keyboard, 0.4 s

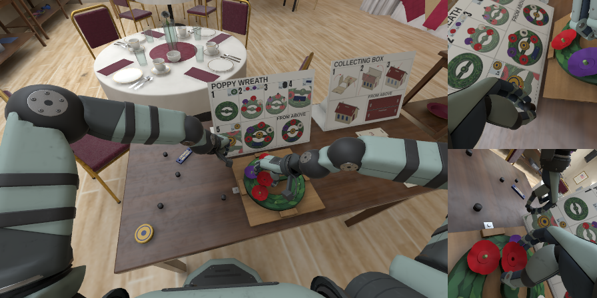R 138 523 289, -1 100 -1, -69 0 73, 50, tips 13 6 105, 20 68 105, 5 70 105, -8 35 49. L -6 529 387, 0 100 1, -44 0 -90, 11, tips 13 -28 104, 20 -53 105, 5 -51 105, -8 -36 48. Base. Camera 604, 0 79 62, 100 0 0

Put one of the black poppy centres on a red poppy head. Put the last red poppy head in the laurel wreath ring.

R> d92 f7 s1 e7 x15 L> d95 f1 s10 e10 x11
